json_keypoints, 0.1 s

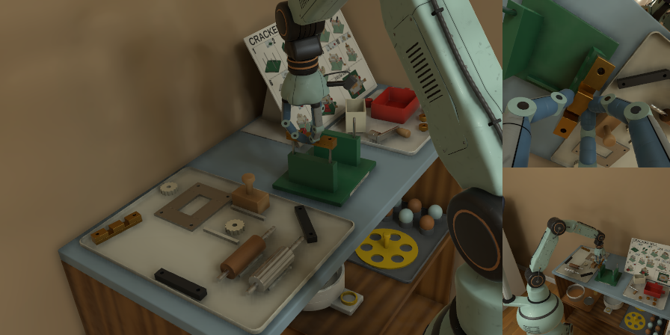R 304 -416 143, -2 -2 -100, 34 94 -2, 12, tips 0 -24 147, 8 6 144, -6 6 144. Base. Camera 113 622 713, 25 -82 -52, -97 -24 -9
{"arm": {"points": [306.3, -413.5, 262.5, 298.2, -430.9, 143.0, 309.2, -400.5, 142.2], "thumb": [0.0, -23.6, 146.8], "index": [7.9, 6.3, 143.6], "middle": [-6.3, 6.4, 143.8]}, "base": [0.0, 0.0, 0.000]}

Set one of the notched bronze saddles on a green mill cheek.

{"arm": {"points": [305.8, -412.4, 257.5, 299.9, -424.2, 137.8, 306.7, -405.4, 137.3], "thumb": [0.0, 1.3, 133.9], "index": [5.8, -8.8, 138.5], "middle": [-3.8, -10.4, 137.5]}, "base": [-0.3, -0.1, 0.000]}
